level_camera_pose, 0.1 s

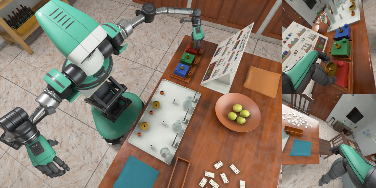R -378 657 98, 0 100 0, 53 0 -85, 96, tips 15 -12 123, 21 106 124, 4 106 125, -13 107 122, -28 104 102. L 302 999 932, 2 100 1, -16 -1 99, 47, tips 16 -11 125, 24 -74 125, 6 -73 125, -10 -43 56, -22 -41 51. Base. Camera 1092, -9 88 47, 99 10 0
R405664274500600500553500415096t500500500i500500500m500500500r500500500l500500500 L575750483502600501484499599047t500500500i500500500m500500500r500500500l500500500 B500500500

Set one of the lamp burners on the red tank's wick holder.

L575750483502600501482499598046t500501500i500499500m500499500
